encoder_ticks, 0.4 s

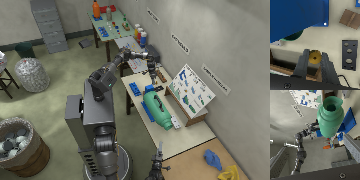R joints 3 47 -25 107 -29 28 -55, 443 -186 238, 36 93 0, 0 0 -100, 110. L joints 72 62 -77 76 -73 12 102, 538 468 219, 13 -36 -92, 5 93 -36, 24. Torso joints 842. Base. Camera 145 -686 1505, 12 64 -76, 99 -15 3
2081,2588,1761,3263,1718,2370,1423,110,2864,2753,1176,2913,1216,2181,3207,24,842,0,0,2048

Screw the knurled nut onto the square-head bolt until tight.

2081,2588,1761,3262,1718,2371,1423,110,2996,2669,1067,2965,1221,2215,3232,12,843,0,0,2048
